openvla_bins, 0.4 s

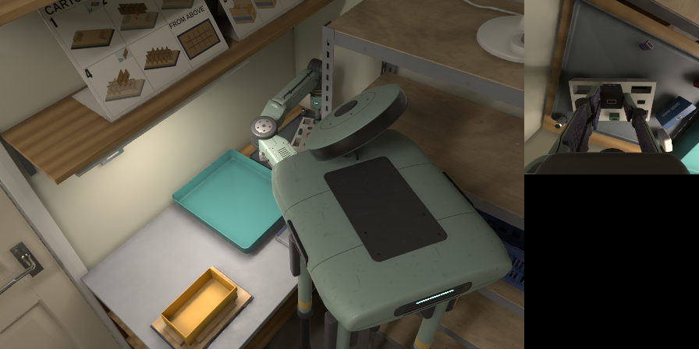R 236 -223 1848, 9 70 71, -34 69 -64, 35. Base. Camera 1300, -9 -70 -71

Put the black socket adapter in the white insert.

99 92 169 128 128 130 65 128 128 128
